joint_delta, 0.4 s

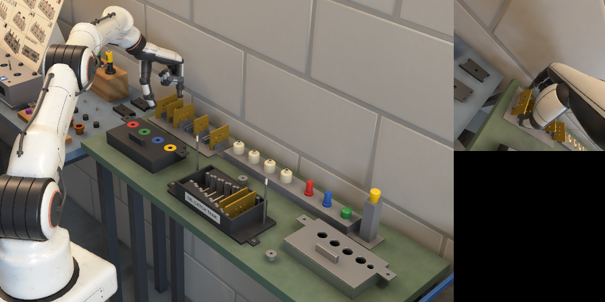R joints -29 61 43 -59 71 33, 826 287 66, -6 -25 -97, 98 -22 0, 52, tips 21 16 177, 21 118 178, 9 62 95, -14 58 85, -30 57 77. Torso joints 505. Base. Camera -578 -896 1059, 69 47 -54, 57 -82 2

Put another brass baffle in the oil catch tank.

R500498501500501500485t501520498i502481498m500501494r499502495l500502496 B500500500
